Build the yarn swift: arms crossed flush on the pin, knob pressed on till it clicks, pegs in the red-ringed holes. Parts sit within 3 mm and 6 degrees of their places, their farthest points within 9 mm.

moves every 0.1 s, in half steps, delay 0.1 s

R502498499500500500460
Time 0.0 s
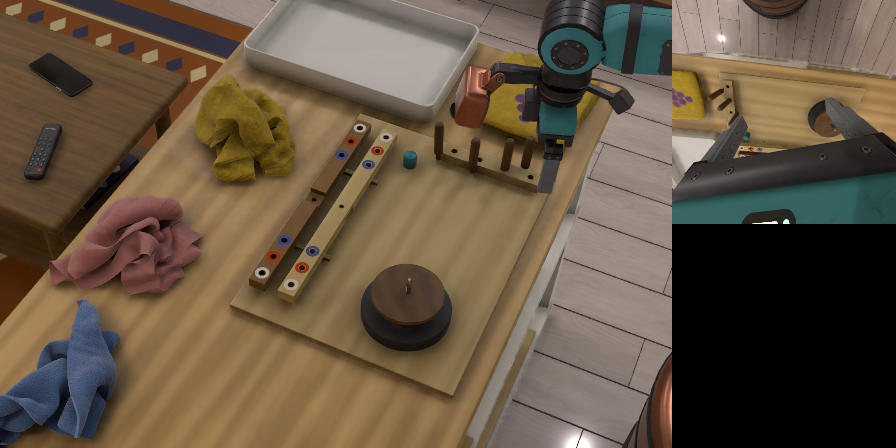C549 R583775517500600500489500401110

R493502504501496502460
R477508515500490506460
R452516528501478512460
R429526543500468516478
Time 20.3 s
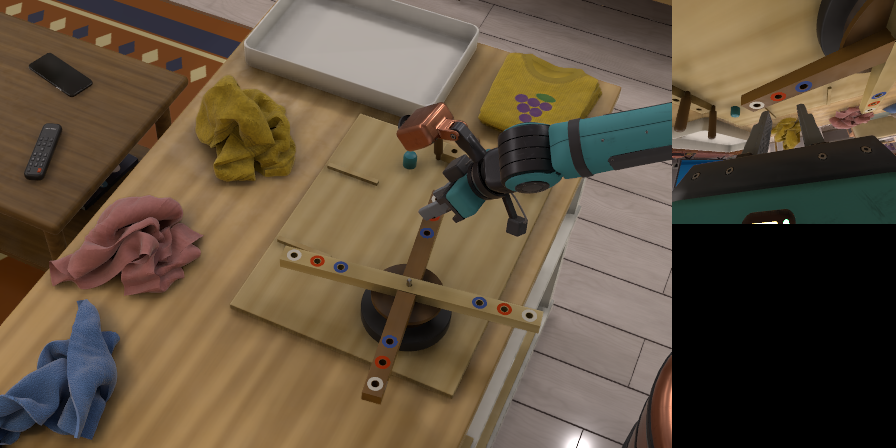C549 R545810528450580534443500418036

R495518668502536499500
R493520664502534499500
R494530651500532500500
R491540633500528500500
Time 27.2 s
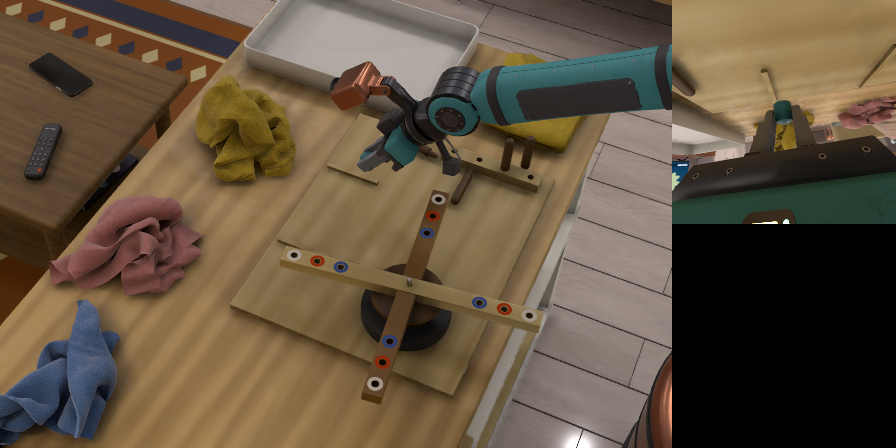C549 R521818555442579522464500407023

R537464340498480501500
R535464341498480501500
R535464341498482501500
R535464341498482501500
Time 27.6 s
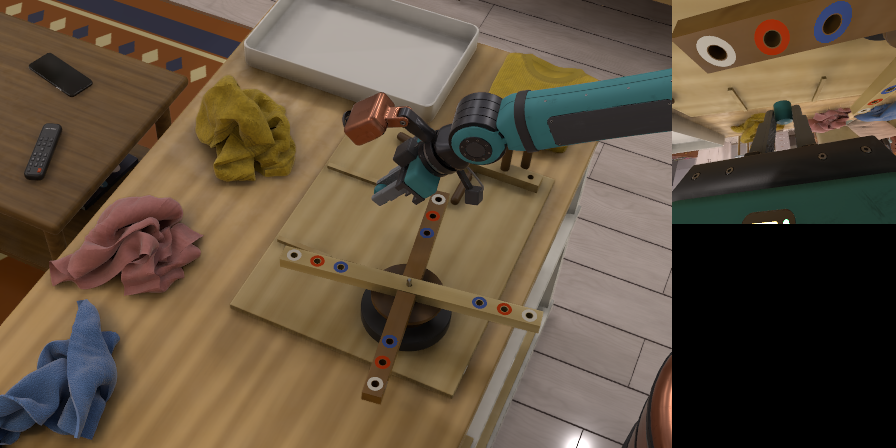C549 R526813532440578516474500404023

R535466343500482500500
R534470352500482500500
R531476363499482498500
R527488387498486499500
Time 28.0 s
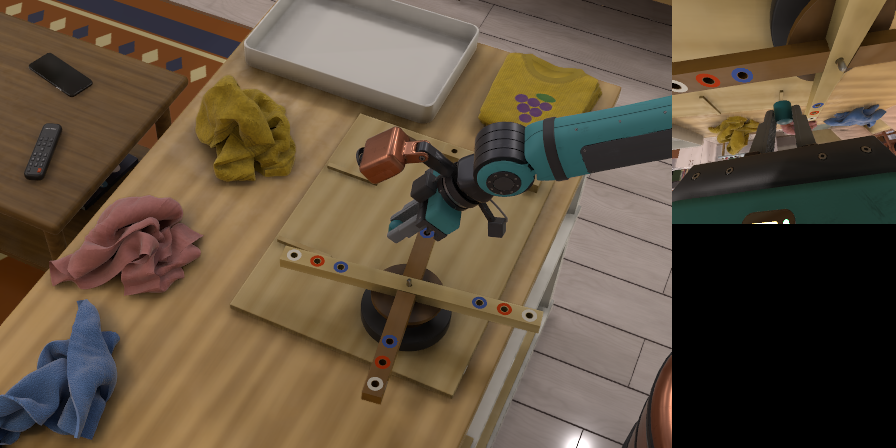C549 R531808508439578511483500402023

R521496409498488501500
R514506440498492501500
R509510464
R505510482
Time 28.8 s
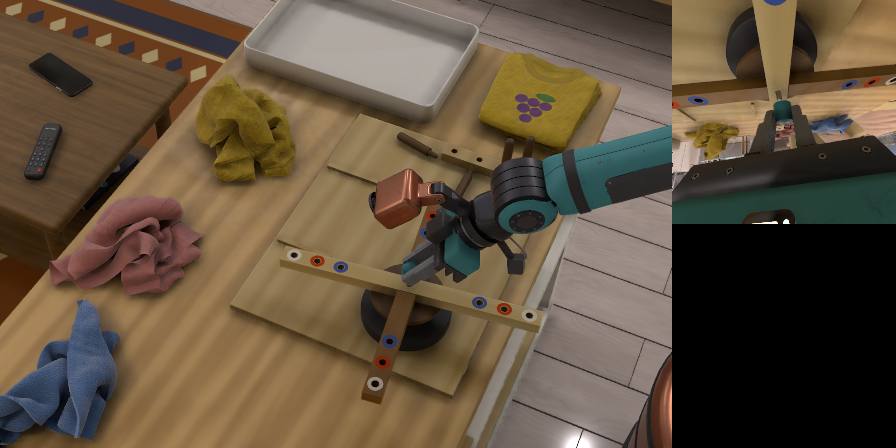C549 R534808490438579505490499400023

hold
hold
R502498501
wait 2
R501506504
R502514506
R502522506
R501526504
R501528502
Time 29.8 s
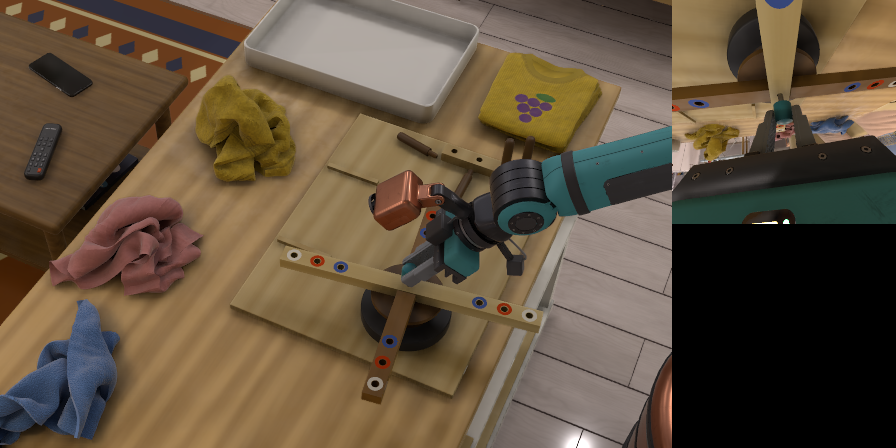C549 R534810491438579505490499400023

R500530500
R498530501
R498532501
R496540501
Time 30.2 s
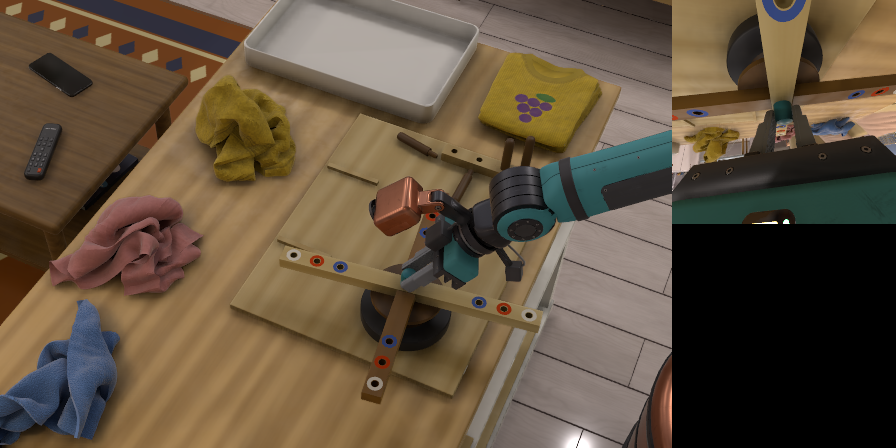C549 R534813491438578505490499400023

R496546501
hold
hold
hold
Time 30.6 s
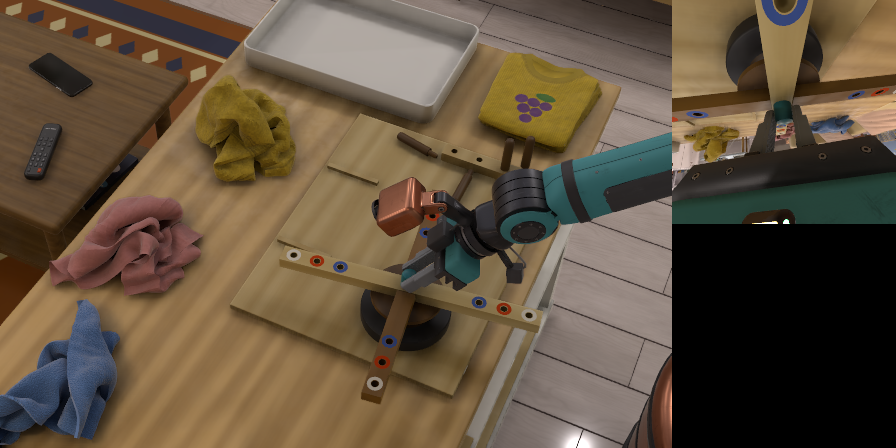C549 R534813491436577506490499400023

R498530501
R500518500
R502506501
R504496501
R504494501
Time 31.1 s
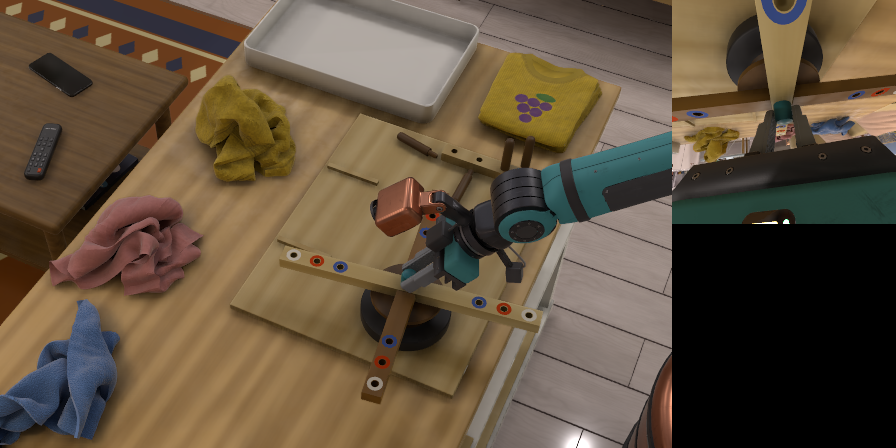C549 R534813491437578506490499400023

hold
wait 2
R502496501
R502498501499500498515
hold
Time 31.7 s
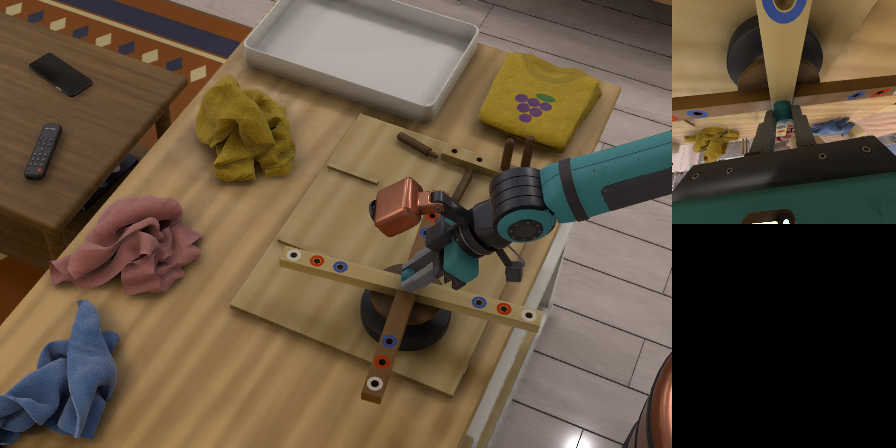C549 R534813491438578506490499400024

hold
R500498500
R502494499
R510476499
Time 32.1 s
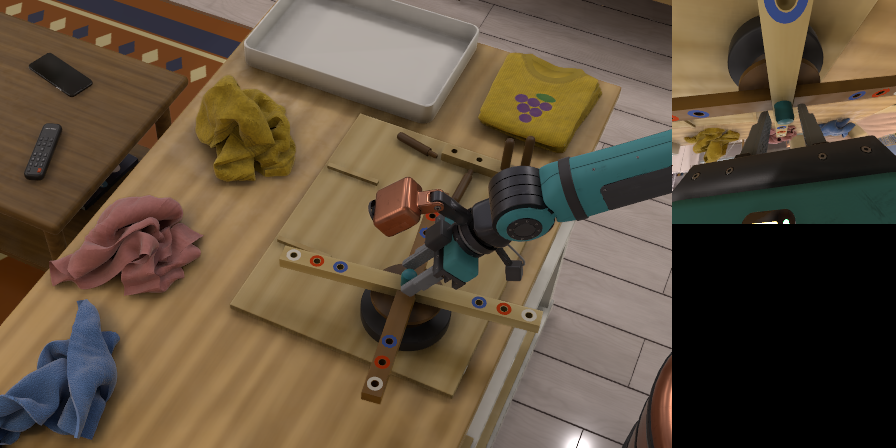C549 R534813491439579505490499400038

R521454502
R545438527498504494500
R565436557499510488500
R581452592496516478500
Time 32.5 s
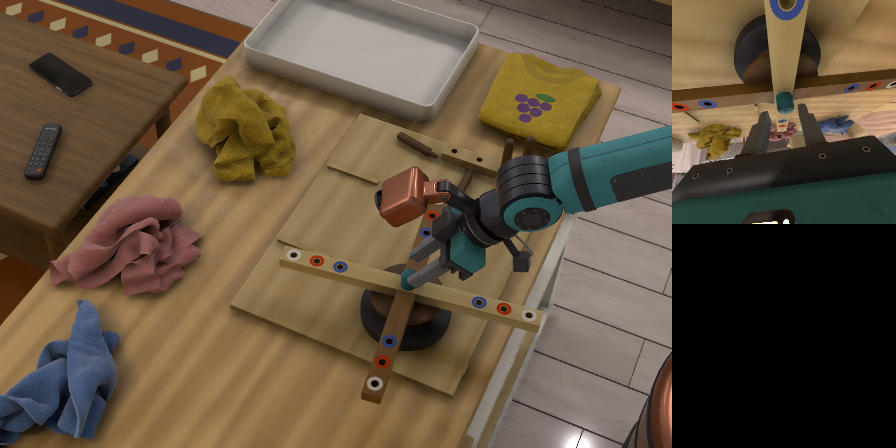C549 R538807492439579506490499401038

R587472613496520472500
R590490629495522468500
R591500633495524468500
R592502636493524469500
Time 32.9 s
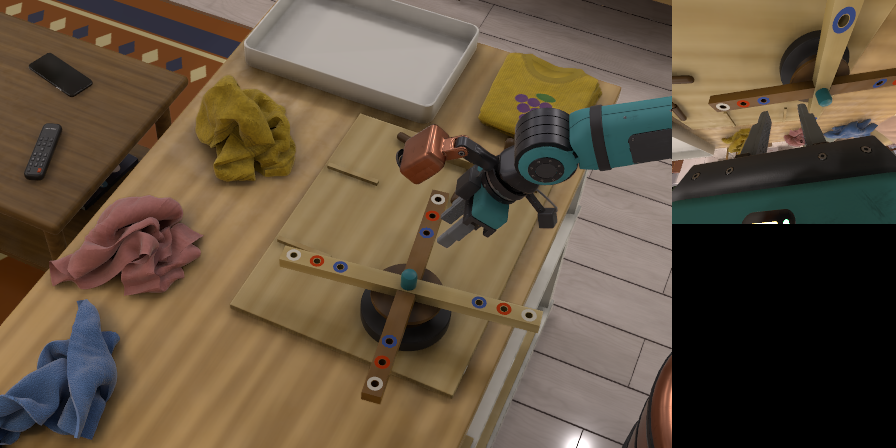C549 R550803509451587509480499402038

R592504636493524467500
R592504636491524467500
R591506635491524467500
R591504635491524467500
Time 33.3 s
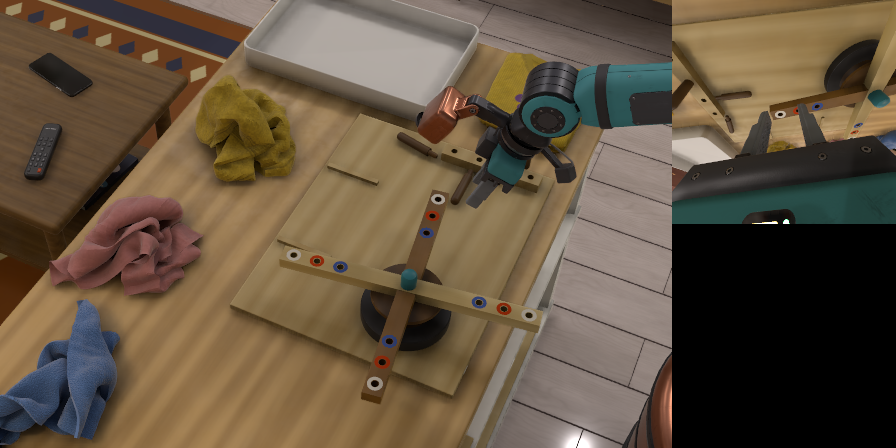C549 R564804529467594510468498405038

R593504634489524468500
R591504633489524468500
R590506631487524468500
R584510622488522472500
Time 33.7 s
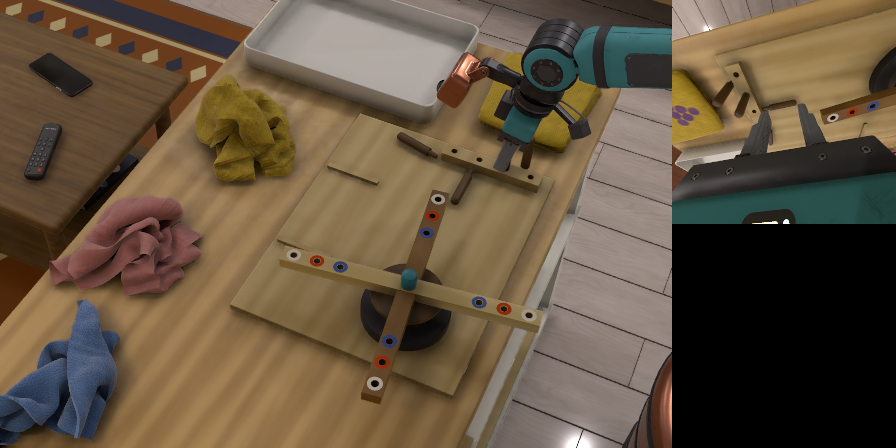C549 R578805549484598506456499410038

R576518608489520474500
R561526585492516479500
R544532562494512485500
R527530538
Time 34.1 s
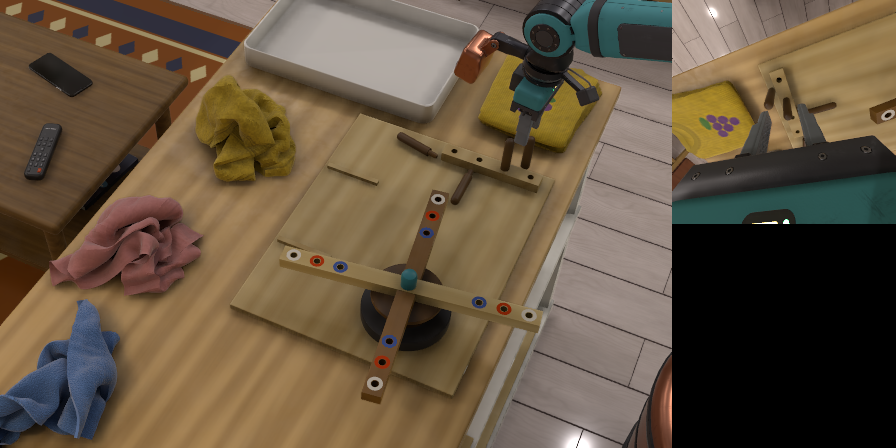C549 R589808565497600501447499415038

R516524520
R508516508
hold
hold
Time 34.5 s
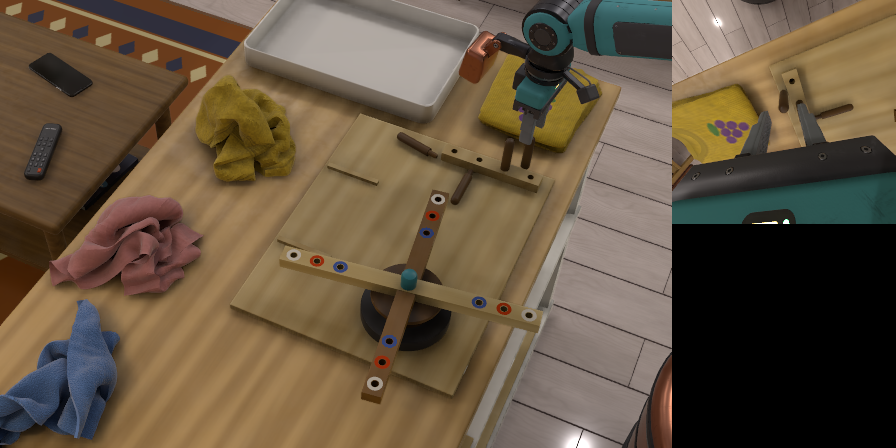C549 R591812568499600500445500416038

hold
hold
hold
R501498498
R501498496
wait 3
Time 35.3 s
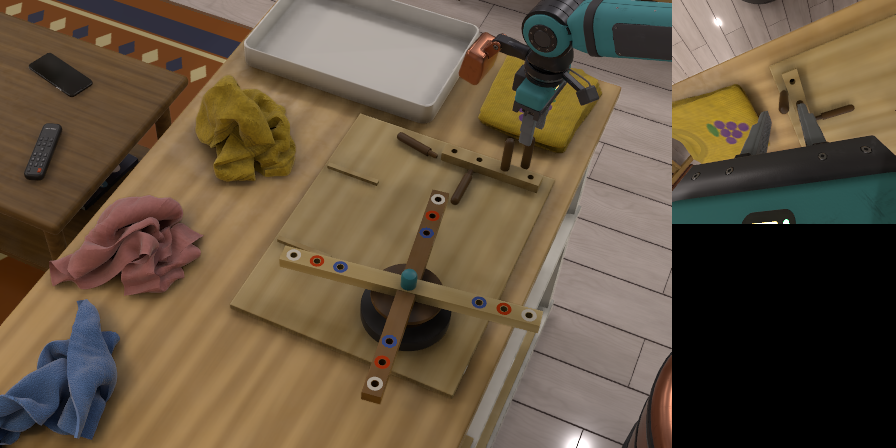C549 R591812568499600500445500416038

hold
R501514498499500498500
R501530498
R501548498
R501552498
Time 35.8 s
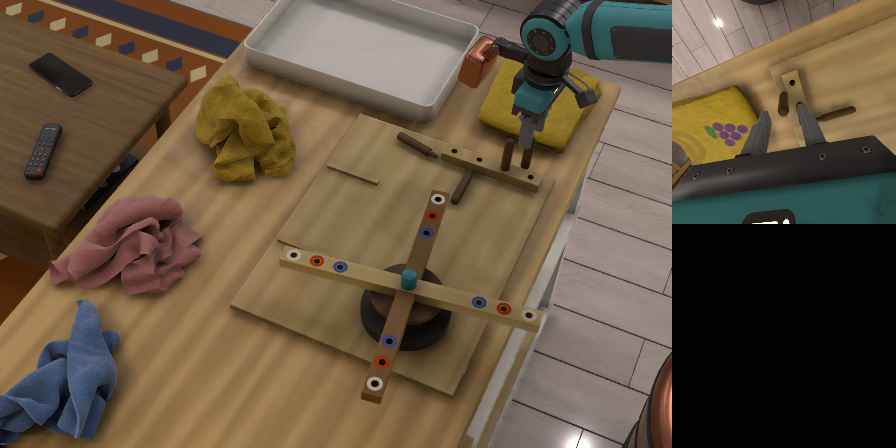C549 R591815568500600500445500416038

R501546498
R501536498
R501522498
hold
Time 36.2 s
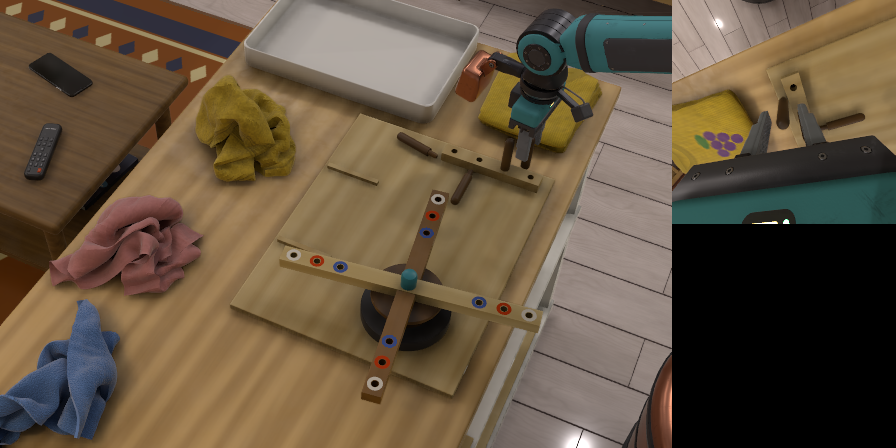C549 R591822568500600500445500416038

hold
R502498499500500500462
R502498499
hold
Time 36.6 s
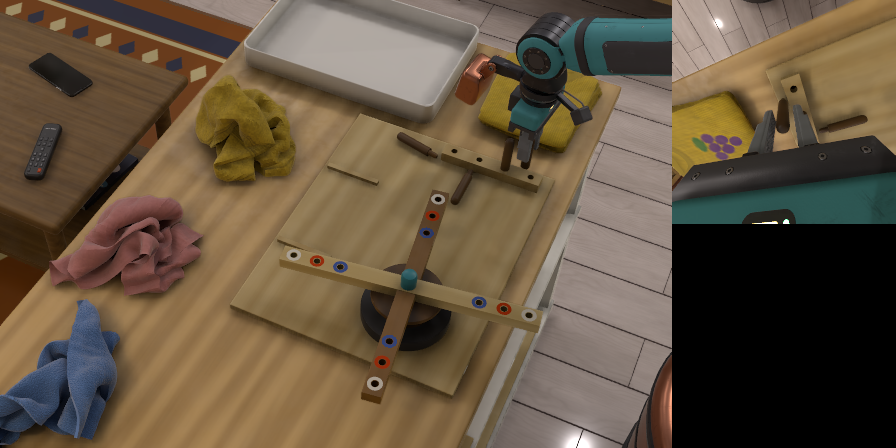C549 R591823568500600500445500416026

hold
R501498498
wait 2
R501474498
R501448498
R497408497501502502500
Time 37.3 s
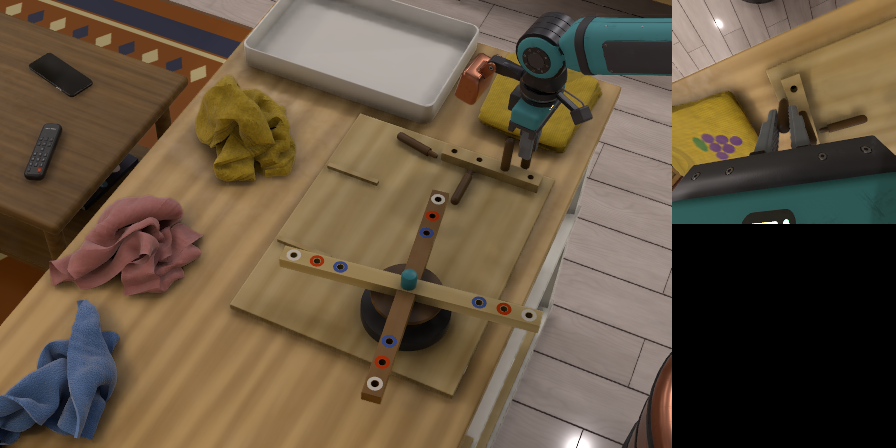C549 R591822568501600500445500416015

R493380491500504500500
R478364481500510500500
R462364467500516500500
R434388450500528500500
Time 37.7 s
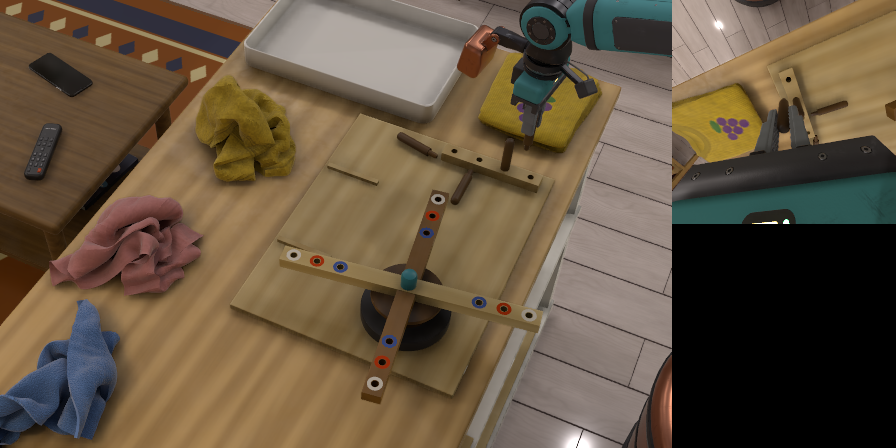C549 R589805567500600500443500418015

R410418431500538500500
R392456418500546500500
R383482408500550500500
R380498405500552500500
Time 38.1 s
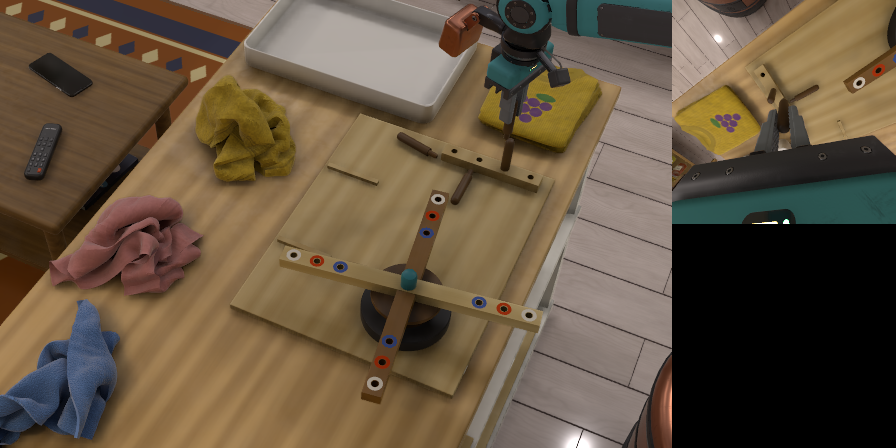C549 R576793557501600500428500430015

R378504405500552500500
R376506406498552501500
R376508406498552501500
R378508403498552501500
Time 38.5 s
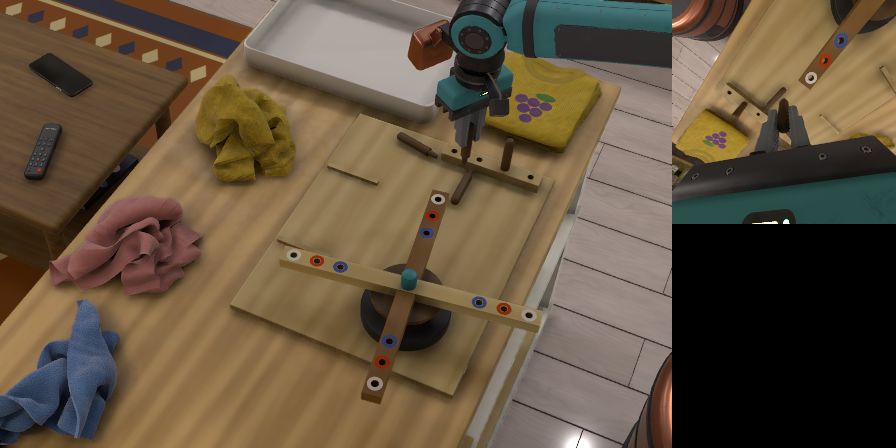C549 R557794544501600500412501452015

R378506403501552502500
R378506405501552502500
R378506405501552502500
R376508406498552501500
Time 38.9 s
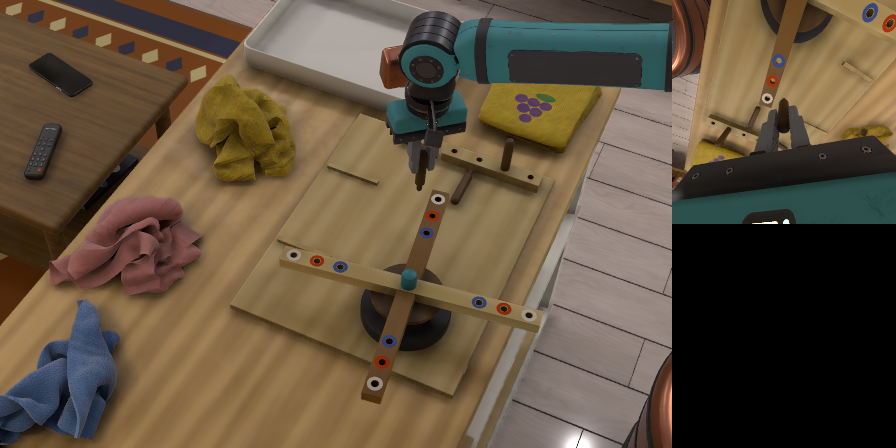C549 R541795531501600500403501474015

R376508406498552501500
R376508406498552501500
R381508406498552501500
R389510414500548500500
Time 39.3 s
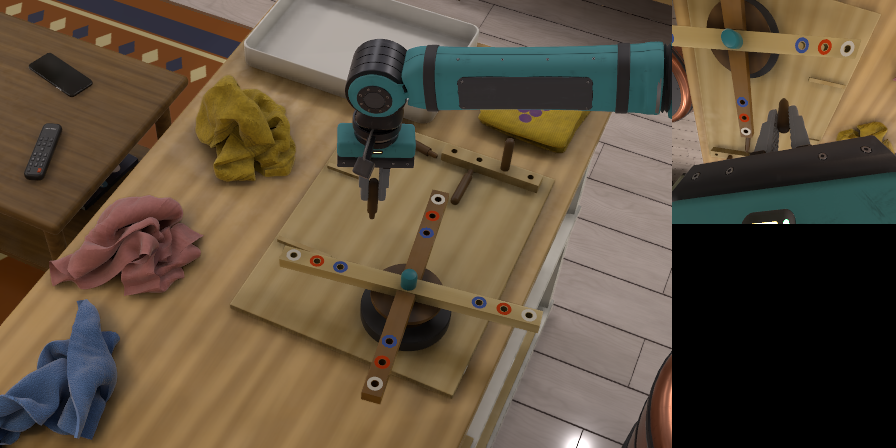C549 R522796518500600499400500502015

R402514423500542500500
R421520439501534502500
R440522454499526502500
R462520469
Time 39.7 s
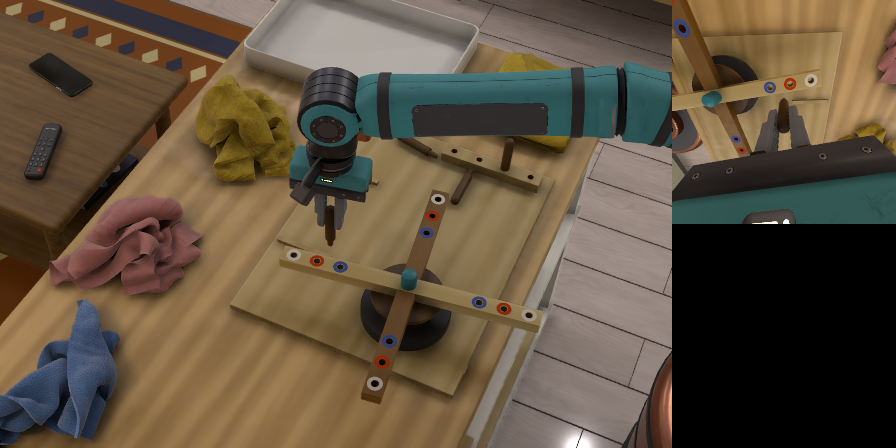C549 R506799506501600500403501525015

R479516483498510501500
R492512492
R498506499
hold
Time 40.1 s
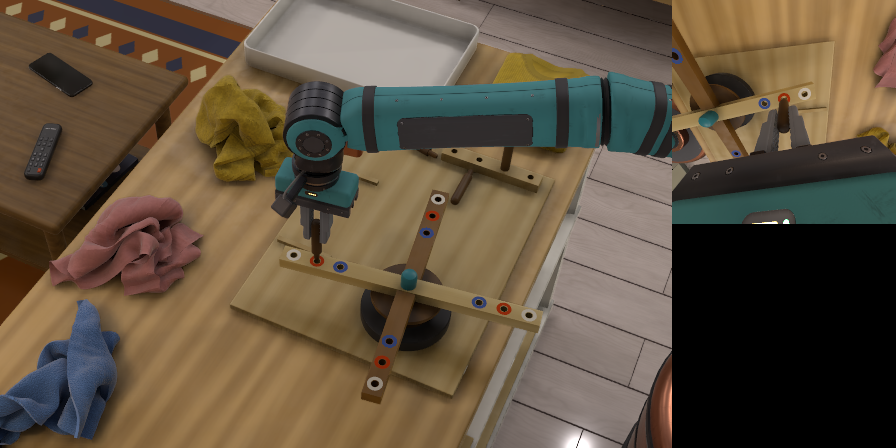C549 R500802502500600499405500532015

hold
hold
R502498499
hold
hold
R502498501
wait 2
R502500501
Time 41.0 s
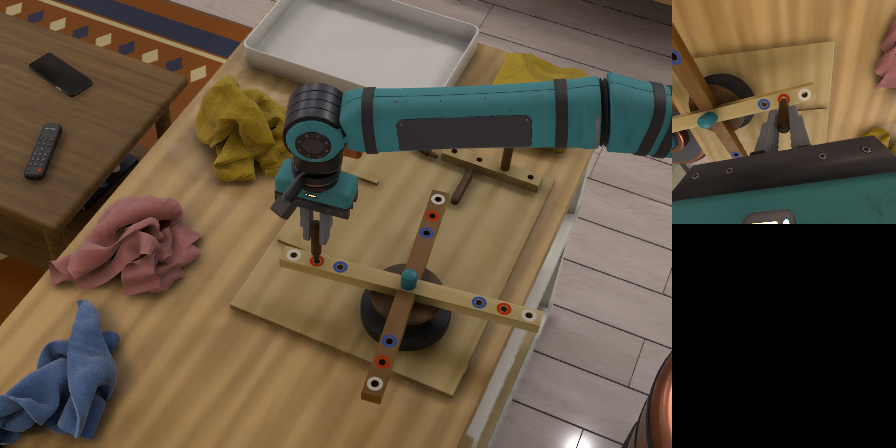C549 R500803502500600499405500533015

R504506501
R504512501502500501500
R502516501502498501500
R502516499501484502500
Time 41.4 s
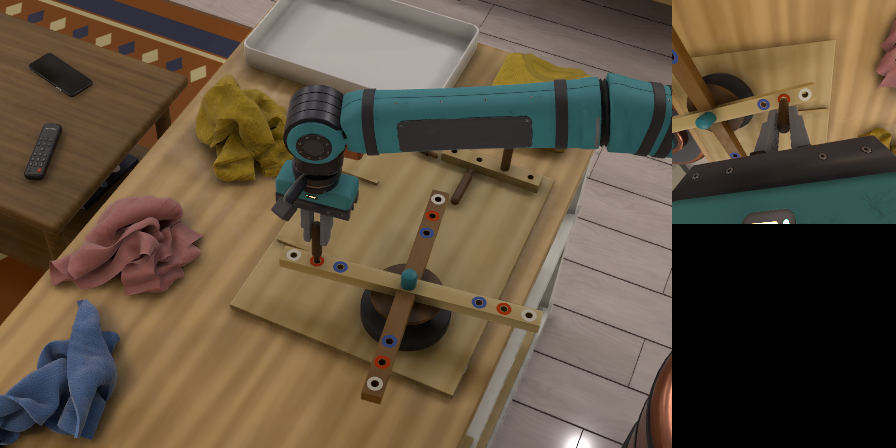C549 R501804502500600499405500533015

R502514499500462500500
R502512499500424500500
R502508499500390500500
R502508499500364500500
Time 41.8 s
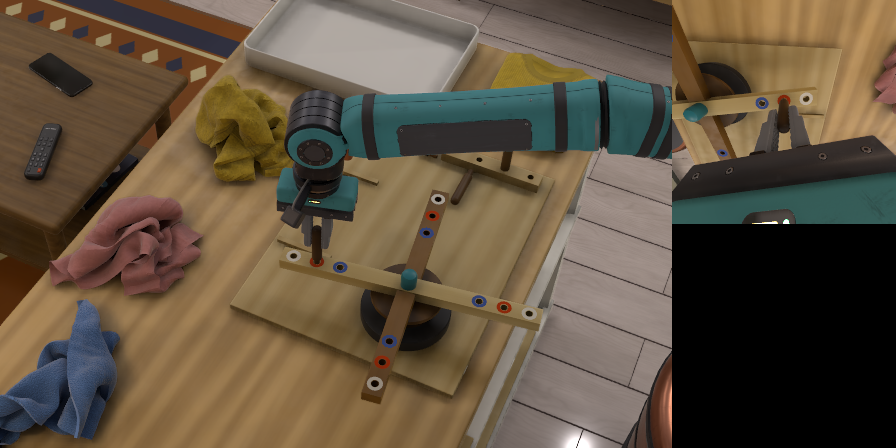C549 R501806502500600499401500511015

R502506499500358500500
R502506499500392500500
R502504499500434500500
hold
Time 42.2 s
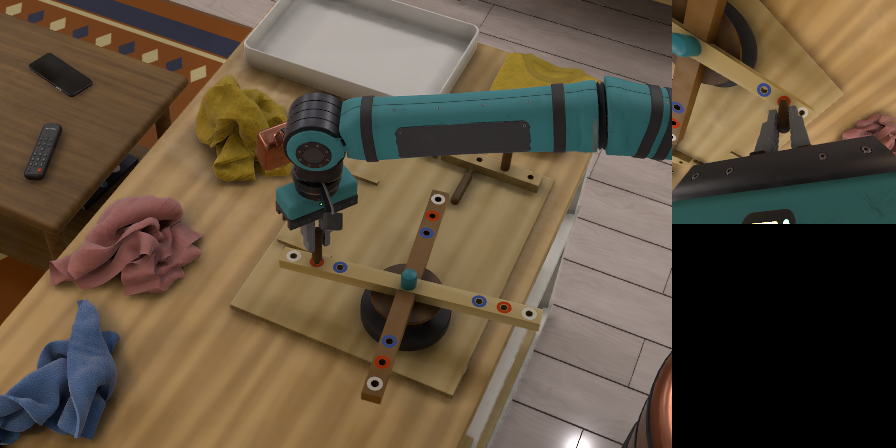C549 R501807502500600499415500448015

hold
hold
hold
R502506499
R502510499
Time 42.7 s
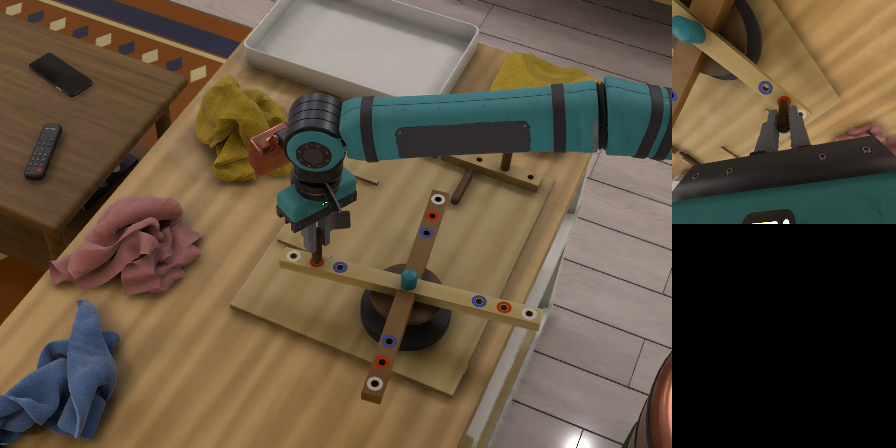C549 R501807502500600499419500441015

R502514499
R502516499
hold
hold
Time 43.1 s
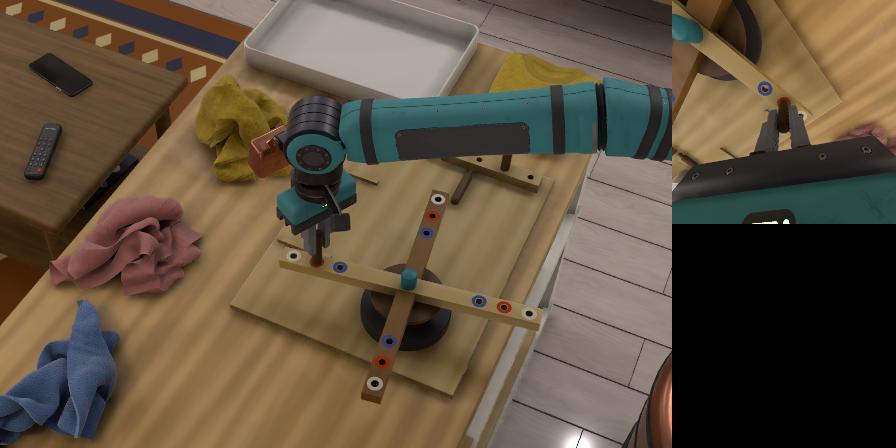C549 R501808502500600499419500441015

R502506499
hold
hold
R502500499
R502496499500500500515
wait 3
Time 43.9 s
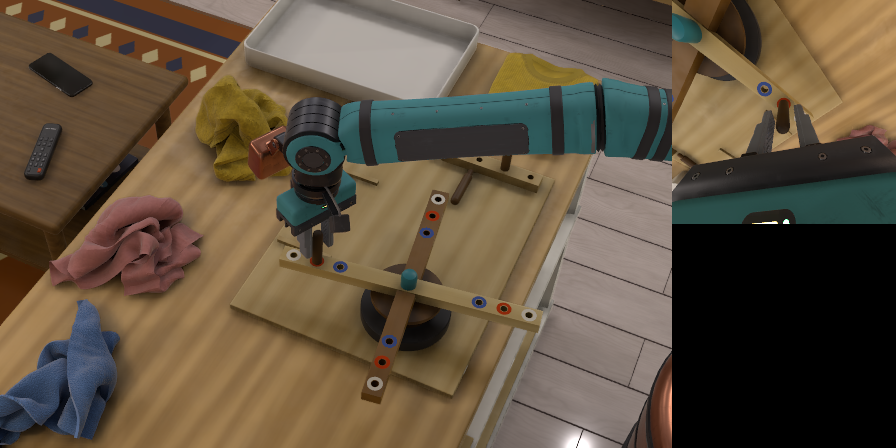C549 R500809502500600499419500441030

R502492501
R502472501
R505446503500500500508
R526422518503498503500
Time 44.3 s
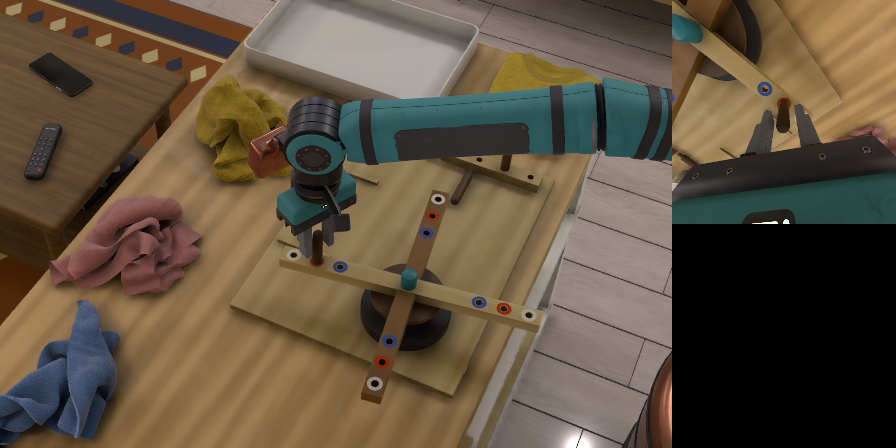C549 R501808502500600499419500441030

R549412536508494506500
R583432560513490511500
R607460578518488514500
R622490589519486517500
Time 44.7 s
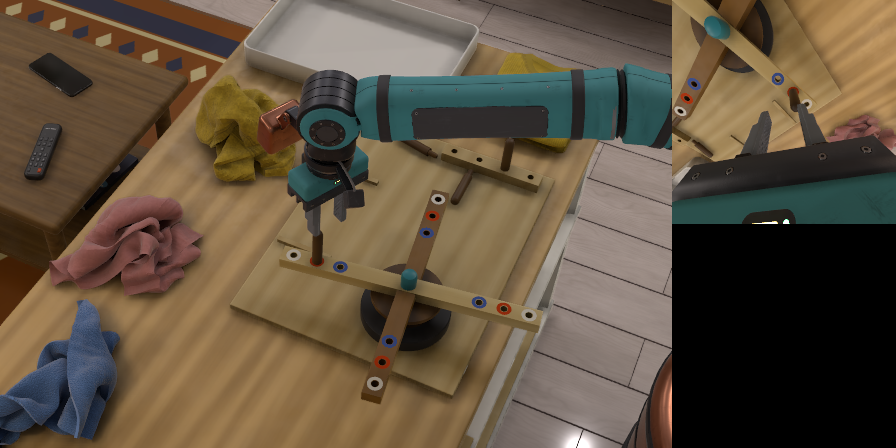C549 R506797506498600502420500439038

R628506593521484517500
R630514595522484519500
R630516595522484519500
R632516594520484519500
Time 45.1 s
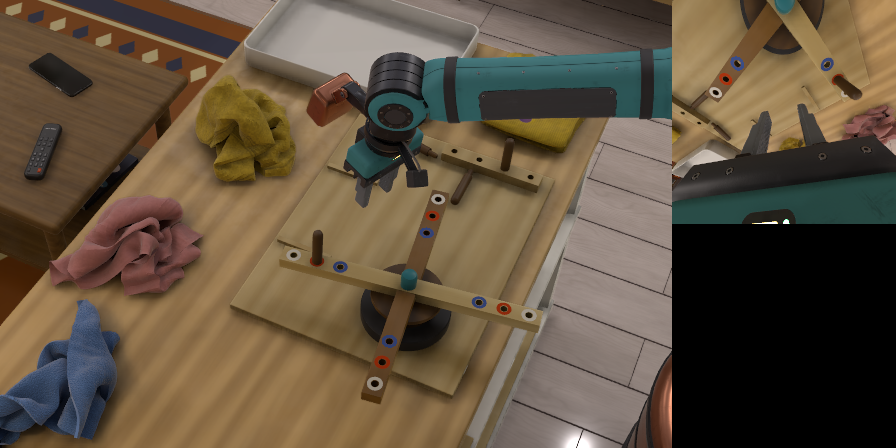C549 R524796519489599512425499433038

R632514594520484519500
R632514594520484519500
R629514593520484519500
R629514593518484520500
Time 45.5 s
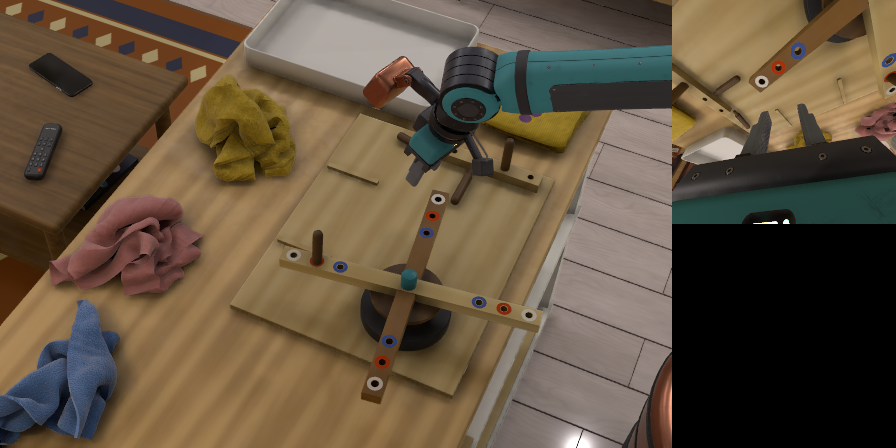C549 R544799534477595521431499427038

R629514593518484520500
R629514593519484522500
R629514591519484522500
R620518587516486520500
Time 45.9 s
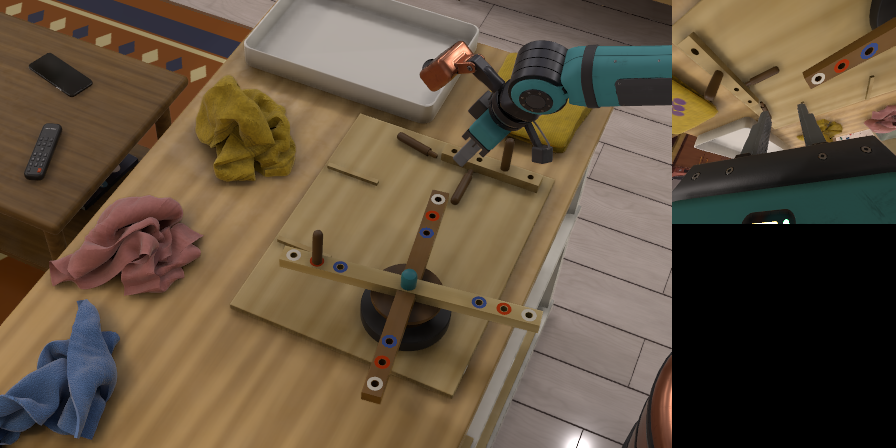C549 R563802548465590526438499421038

R607524580514488519500
R581532567513490515500
R556536553
R532534535506496507500
